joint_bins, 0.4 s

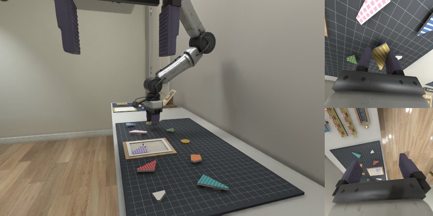R joints 55 -7 -51 53 36 -96 44, 600 50 338, 0 0 -100, 0 -100 0, 94. L joints -16 47 -76 106 -7 -58 9, -8 231 54, 0 0 -100, -97 -26 0, 39. Torso joints 711. Base. Camera 821 32 314, -93 28 -22, 28 96 1

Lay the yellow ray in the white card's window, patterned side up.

128 128 128 128 128 128 128 255 119 115 180 129 158 120 204 102 128 128 128 128
